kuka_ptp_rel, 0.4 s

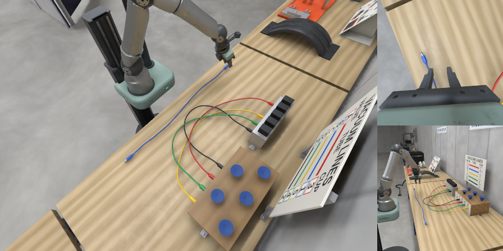R joints -20 20 29 115 -1 27 -25, 382 389 108, 12 35 -93, 95 -31 0, 34. Torso joints 482. Base. Camera 793 -344 822, -37 34 -86, 74 67 -6

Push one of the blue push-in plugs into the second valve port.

PTP_REL {A1 -2.17, A2 5.00, A3 4.60, A4 -1.64, A5 -2.01, A6 -0.43, A7 -6.72}
